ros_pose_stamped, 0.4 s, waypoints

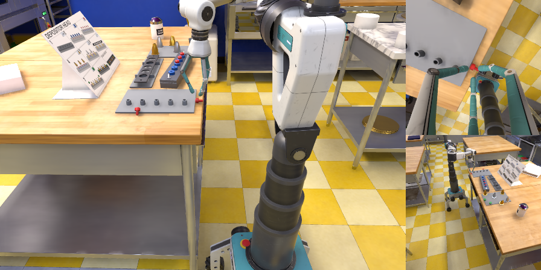R 264 -356 952, 5 -1 -100, -98 17 -5, 29, tips 0 -21 199, 18 10 200, -18 10 199. Base. Camera 280 666 1438, -2 -83 -56, -100 4 -2
pose: {position: {x: 0.2645, y: -0.3563, z: 0.9523}, orientation: {x: -0.645, y: 0.764, z: -0.020, w: 0.018}}
gripper: {position: 0.0286}
thumb: {thumb_x: 0.0000, thumb_y: -0.0209, thumb_z: 0.1993}
index: {index_x: 0.0178, index_y: 0.0104, index_z: 0.1998}
middle: {middle_x: -0.0179, middle_y: 0.0101, middle_z: 0.1994}
base: {forward: 0.0000, left: 0.0000, turn_left: 0.000}

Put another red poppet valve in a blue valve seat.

pose: {position: {x: 0.2656, y: -0.3564, z: 0.9181}, orientation: {x: -0.648, y: 0.761, z: -0.019, w: 0.018}}
gripper: {position: 0.0292}
thumb: {thumb_x: 0.0000, thumb_y: -0.0201, thumb_z: 0.1993}
index: {index_x: 0.0165, index_y: 0.0095, index_z: 0.1998}
middle: {middle_x: -0.0171, middle_y: 0.0096, middle_z: 0.1994}
